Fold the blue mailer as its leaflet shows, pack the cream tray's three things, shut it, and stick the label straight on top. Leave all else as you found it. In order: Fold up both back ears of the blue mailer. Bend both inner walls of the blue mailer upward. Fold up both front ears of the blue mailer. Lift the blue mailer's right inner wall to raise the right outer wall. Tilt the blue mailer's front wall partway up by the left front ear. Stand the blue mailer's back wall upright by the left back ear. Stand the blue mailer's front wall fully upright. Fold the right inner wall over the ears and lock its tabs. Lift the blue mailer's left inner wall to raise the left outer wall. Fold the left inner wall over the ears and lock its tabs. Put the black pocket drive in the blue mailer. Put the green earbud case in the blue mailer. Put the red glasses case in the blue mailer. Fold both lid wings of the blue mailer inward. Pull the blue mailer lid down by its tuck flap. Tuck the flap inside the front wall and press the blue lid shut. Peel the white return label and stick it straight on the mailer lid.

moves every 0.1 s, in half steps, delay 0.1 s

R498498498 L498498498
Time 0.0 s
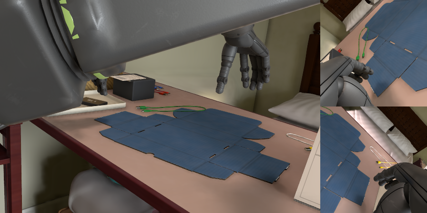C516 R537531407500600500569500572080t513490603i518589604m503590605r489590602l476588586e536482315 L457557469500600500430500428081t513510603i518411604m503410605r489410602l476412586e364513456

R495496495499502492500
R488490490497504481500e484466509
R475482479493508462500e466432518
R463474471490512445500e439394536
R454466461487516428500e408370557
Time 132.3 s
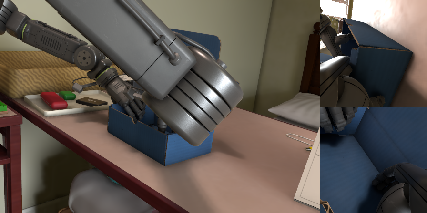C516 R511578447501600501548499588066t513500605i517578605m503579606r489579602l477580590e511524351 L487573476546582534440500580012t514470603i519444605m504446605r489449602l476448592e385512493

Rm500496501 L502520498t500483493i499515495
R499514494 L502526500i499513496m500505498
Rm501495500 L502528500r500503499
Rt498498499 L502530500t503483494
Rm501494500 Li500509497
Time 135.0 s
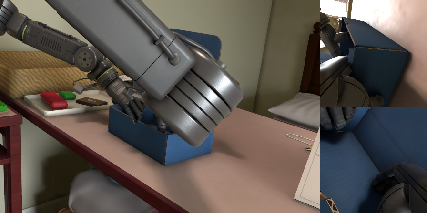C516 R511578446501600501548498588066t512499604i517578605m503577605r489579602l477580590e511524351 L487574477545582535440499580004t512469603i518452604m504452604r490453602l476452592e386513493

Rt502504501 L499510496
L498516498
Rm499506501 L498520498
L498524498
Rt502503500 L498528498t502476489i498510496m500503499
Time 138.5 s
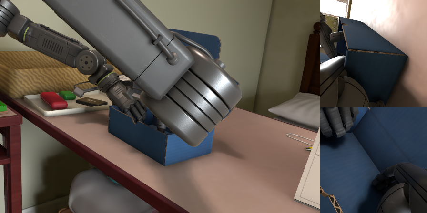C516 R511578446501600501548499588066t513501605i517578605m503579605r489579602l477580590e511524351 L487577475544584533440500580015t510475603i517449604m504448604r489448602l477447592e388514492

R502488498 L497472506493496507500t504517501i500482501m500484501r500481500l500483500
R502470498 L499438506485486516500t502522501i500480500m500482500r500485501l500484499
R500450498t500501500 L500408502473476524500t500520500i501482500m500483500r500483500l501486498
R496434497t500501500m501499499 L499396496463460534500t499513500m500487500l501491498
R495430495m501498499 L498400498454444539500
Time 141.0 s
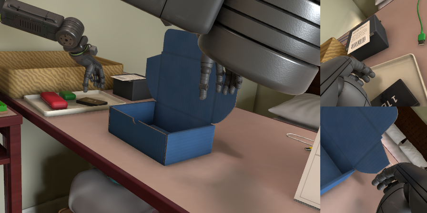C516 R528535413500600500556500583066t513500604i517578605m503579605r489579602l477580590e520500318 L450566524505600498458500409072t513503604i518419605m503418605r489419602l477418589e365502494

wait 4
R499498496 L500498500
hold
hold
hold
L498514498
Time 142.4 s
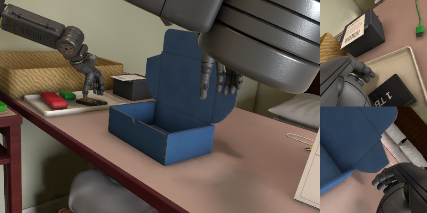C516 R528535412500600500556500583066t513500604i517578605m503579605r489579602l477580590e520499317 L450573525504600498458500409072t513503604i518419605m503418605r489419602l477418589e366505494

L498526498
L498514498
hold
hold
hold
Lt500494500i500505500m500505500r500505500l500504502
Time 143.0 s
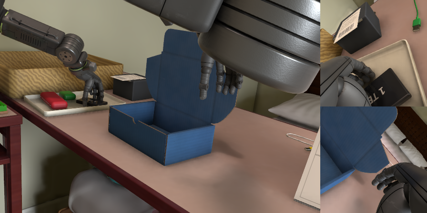C516 R528535412500600500556500583066t513500604i517578605m503579605r489579602l477580590e520499317 L450577525504600498458500409072t513503604i518419605m503418605r489419602l477418589e367507493

hold
Lt500494500i500505500m500506500r500505500l500504502
Lt500494500i500505500m500505500r500505500l500505501
Lt500494500i500505500m500505500r500505500
Lt500494500i500505500m500505500r500505500l500505500
Lt500495500i500505500m500505500r500505500l500506500
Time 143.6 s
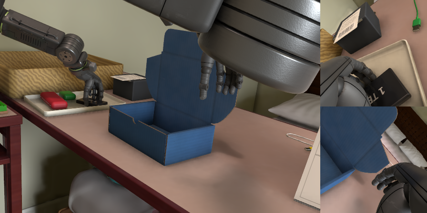C516 R528535412500600500556500583066t513500604i517578605m503579605r489579602l477580590e520499317 L450577525504600498458500409056t513494604i518427605m504425605r489427602l477426591e367507493

Lt499500500i500501500m500505500r501500500l500506500
Lm500505500r500499500l500506500
Lt500495500i500502500m500500501r500501500l500501500
Lt501487499i500506500m500501500
Lt501480498i500509500m500503500r500502500
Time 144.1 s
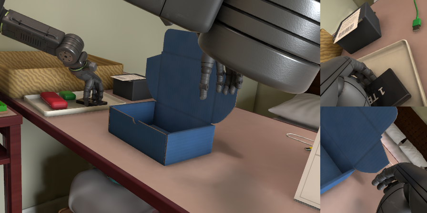C516 R528535412500600500556500583066t513500604i517578605m503579605r489579602l477580590e520499317 L450577525504600498458500409052t513494604i518429605m504429605r489428602l477433591e367507493

Lt501480498i500510500r500502500
Lt501480497i500511499m500506499r500503500l500501500
Lt501481498
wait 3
L498490500
L498476500
L500454500
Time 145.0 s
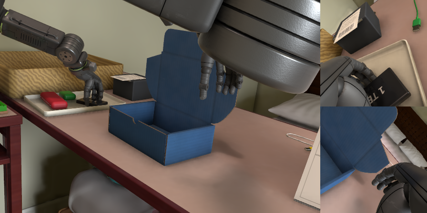C516 R528535412500600500556500583066t513500604i517578605m503579605r489579602l477580590e520499317 L450577525504600498458500409050t513492604i518429605m503429605r489429602l477433591e367507493

L500432498
L498426498
L498432498
L498450498
hold
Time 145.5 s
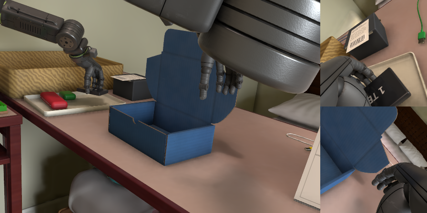C516 R528535412500600500556500583066t513500604i517578605m503579605r489579602l477580590e520499317 L450566525505600498458500409050t513492605i518429605m503429605r489429602l477433591e364502494

hold
L498494500
hold
hold
L500474498
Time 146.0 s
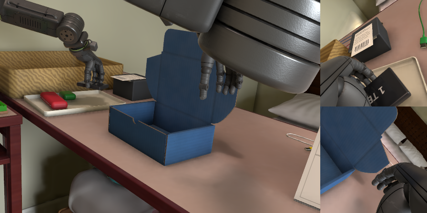C516 R528535412500600500556500583066t513500604i517578605m503579605r489579602l477580590e520499317 L450562525504600498458500409050t513492605i518429605m503429605r489429602l477433591e364501495

L504450491500504500500
L520440455500520500500
L540448412500540500500
L558470370500560500500e517502505
L570486348500570500500e532518504
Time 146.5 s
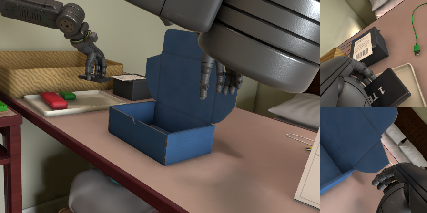C516 R528535412500600500556500583066t513500604i517578605m503579605r489579602l477580590e520499317 L453554517504600497447500415050t513492605i518429605m503429605r489429602l477433591e364499495

L580498340498570500500e552532503
L590502339498562500500e575546501
L604504350498546500500
L621504361
L631504369500508498500e659564474
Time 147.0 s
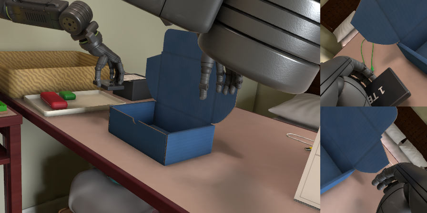C516 R528535412500600500556500583066t513500604i517578605m503579605r489579602l477580590e520499318 L471554486502600496417500444050t513492605i518429605m503429605r489429602l477433591e380508495

L638504377500498498500t500480497i499511499e674532472
L632514386500494498500e674498470
L620530400500492498500e662476468
L584558430e614488468
L548582460e565512467
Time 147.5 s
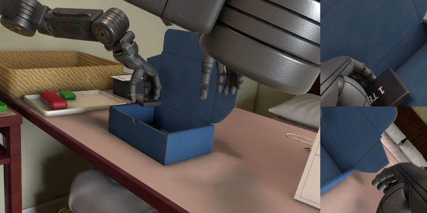C516 R528535412500600500556500583066t513500604i517578605m503579605r489579602l477580590e520499317 L496557465502600495417499444050t513492604i517429605m503429605r489429602l477433591e408511490

L517592483e525528472
L501588496
L496574501
L496558501
L498536500
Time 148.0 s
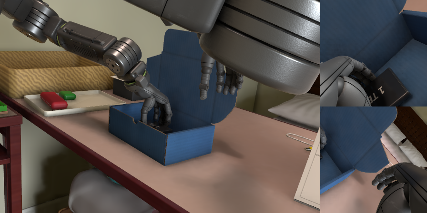C516 R528535412500600500556500583066t513500604i517578605m503579605r489579602l477580590e520499317 L502574460503600496418500442050t513492604i517429605m503429605r489429602l477433591e416516484

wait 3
Lt499485499i500508500m500504500
Lt500495500i500503500m500501500r500501500
Lt500501500i500499500m500499500r500499500l500499500
Lt500501500i500499500r500498500l500498500
Lt500501500i500498500m500498500r500498500l500497500
Lt500502500i500498500m500497500r500497500l500497500
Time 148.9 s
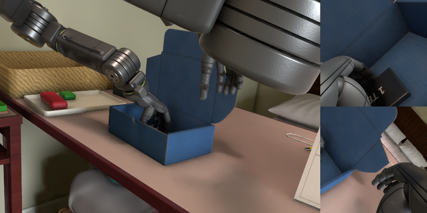C516 R528535412500600500556500583066t513500604i517578605m503579605r489579602l477580590e520499317 L502578459503600496418500442054t513494605i517427605m503428605r489427602l477431591e416517483

Lt500506500i500495500m500493500r500494500l500494500
Lt500506500i500495500m500491501l500491499
Lm500491501l500494499
Lt500501500m500492501
Ll500498499
Ll500499500
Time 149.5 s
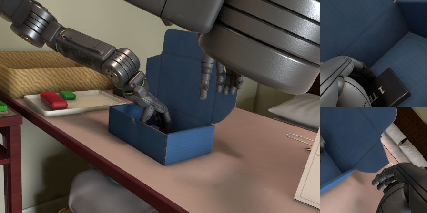C516 R528535412500600500556500583066t513500604i517578605m503579605r489579602l477580590e520499317 L502578459503600496418500442067t513500605i517422605m503419605r489422602l477422590e416517483

hold
Ll500499500
L498496502m501498500
L498476502
L498450502
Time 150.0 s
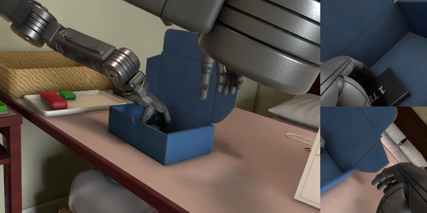C516 R528535412500600500556500583066t513500604i517578605m503579605r489579602l477580590e520499317 L502577460503600496418500442067t513500605i517422605m504418605r489422602l477421590e416517483

L498414500m500503500
L491390504m499504500e501452529
L467388523502502502500m499504500e478440545
L437400545502506502500e449420560
L404428572504508503500e407422564
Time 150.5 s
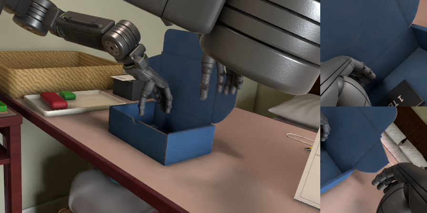C516 R528535412500600500556500583066t513500604i517578605m503579605r489579602l477580590e520499317 L500560461503600496418500443066t513500605i517422605m503421605r489422602l477420590e415511488

L382452588504510503500e373430560
L368468598503512505500e351440546
L364478601503512505500e338450530
L365482608504510503500
L368488612502506502500
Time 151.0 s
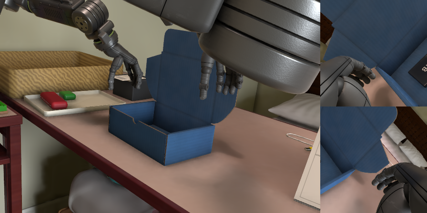C516 R528535412500600500556500583066t513500604i517578605m503579605r489579602l477580590e520499317 L474551482501600499414500450065t513500605i517422605m503421605r489422602l477420590e383495500

L372496621
L375504628498498500500
L378512634498494500500
L382514637496490497500
L381516639498490498500
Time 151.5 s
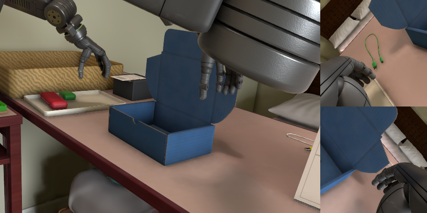C516 R528535412500600500556500583066t513500604i517578605m503579605r489579602l477580590e520499317 L449552508501600497414500449065t513500605i517422605m503421605r489422602l477420590e356485495

L384518637498490498500
L391530631498490498500
L402544614498490498500
L433558579
L462562542
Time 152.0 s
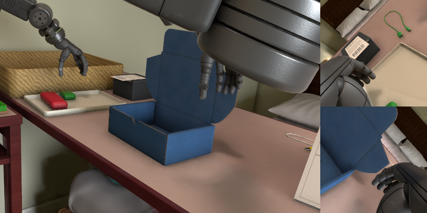C516 R528535412500600500556500583066t513500604i517578605m503579605r489579602l477580590e520499317 L430558531503600495417500444065t513500605i517422605m503421605r489422602l477420590e348482492

L487546516
hold
L498508498
hold
hold
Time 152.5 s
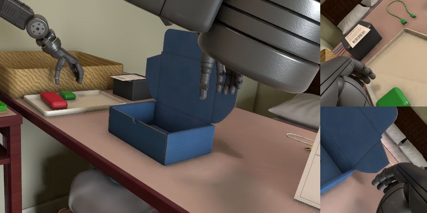C516 R528535412500600500556500583066t513500604i517578605m503579605r489579602l477580590e520499318 L427565535503600496418500443065t513500605i517422605m503421605r489422602l477420590e349484492

hold
L500514498500496500500t500498500i500501500r500502500l500502501
L502530498500494500500t500492501i500504501m500502500
L502542498t500498500i500501500m500501500
L500544498500496500500t500493500i500504500m500503500
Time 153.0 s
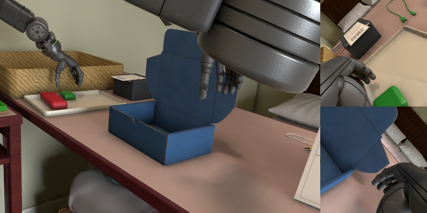C516 R528535412500600500556500583066t513500604i517578605m503579605r489579602l477580590e520499318 L427568535503600496419500441060t513496605i517424606m503422605r489423602l477422591e350485493

L500542498t499502500i500499500m500502500
L498538498t500497500i500501500
L498526498t500504500i500499500
hold
hold
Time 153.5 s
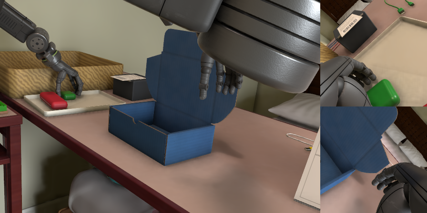C516 R528535412500600500556500583066t513500604i517578605m503579605r489579602l477580590e520499317 L427576535503600495420500440059t513496605i517425606m503424605r489423602l477422591e353489494

hold
hold
L497500495t500498500i500503500m500505500r500505500l500505501
L493500493
L491498492i500503500m500505500r500505500l500505500
Lt500498500i500503500m500505500r500505500l500505500
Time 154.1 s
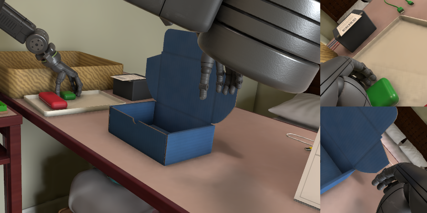C516 R528535412500600500556500583066t513500604i517578605m503579605r489579602l477580590e520499317 L426576534503600496420500440055t513495605i517427606m503429605r489428602l477427592e353488494

Li500503500m500505500r500505500l500505500
Lt500498500i500503500m500505500r500505500l500505500
Lt500497500i501504500m500506500r500505500l500505500
L500496498i501504500m500506500r500505500l500505500
L500484498t500497500i500505500m500506500r500505500l500505500
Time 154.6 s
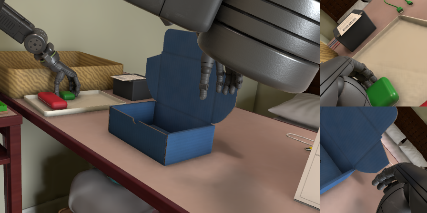C516 R528535412500600500556500583066t513500604i517578605m503579605r489579602l477580590e520499317 L426576534503600496420500440047t513493605i517431606m503435606r489434602l477434592e353488493

L500466498t500497500i500505500m500506500r500506500l500505500
L501442496t500502499i500506499m500500499r500506500l499505500
L501426496i500506499r500506500l499505500
L498428498i500506500r500500499l500505500
L498440498l500505500
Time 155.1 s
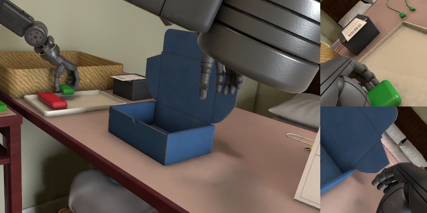C516 R528535412500600500556500583066t513500604i517578605m503579605r489579602l477580590e520499317 L426569534503600496420500440043t513495604i518439605m503439605r489442603l477442592e350485493

L500460498t499496500i500499500r500501500l500499500
Lt500488500i500502499m500502500r500501500
Lt501481499i500506498m500504499
Lt501479498i499510498m500505499r501503499
Lt501481498r501504499
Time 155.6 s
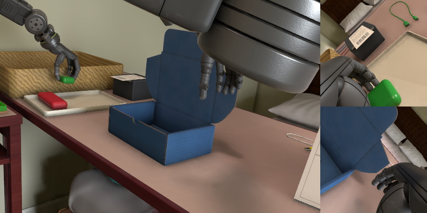C516 R528535412500600500556500583066t513500604i517578605m503579605r489579602l477580590e520499318 L426561534503600496420500440040t513492604i518439605m503439605r489440602l477443592e347482491

Lt500480497i499513497m500506499l500502500
L498486498i500513497
L501462496
L516444479
L546442445500504500500
